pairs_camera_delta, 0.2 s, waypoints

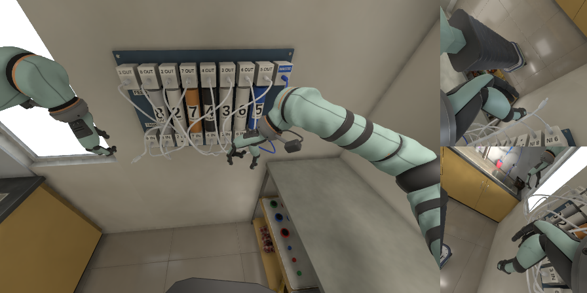R 61 50 421, -2 82 58, -96 -17 20, 32, tips 12 8 104, 13 69 105, 6 37 62. L -330 -11 431, -7 14 99, -36 -93 10, 25, tips 13 -20 105, 18 -58 106, 3 -58 105. Base. Head 4 38. Camera 1502, 0 -77 -64

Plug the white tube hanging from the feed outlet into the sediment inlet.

R: position x=+0 y=+0 z=+0 grip=-1 thumb thumb_x=+0 thumb_y=+0 thumb_z=+0 index index_x=+0 index_y=+0 index_z=+0 middle middle_x=+0 middle_y=+0 middle_z=+0 | L: position x=+5 y=+16 z=+27 rotation rx=-5.9 ry=-4.4 rz=-8.0 grip=-1 thumb thumb_x=+0 thumb_y=+0 thumb_z=+0 index index_x=+0 index_y=+0 index_z=+0 middle middle_x=+0 middle_y=+0 middle_z=+0 | base forward=+0 left=+0 turn_left=+0.0
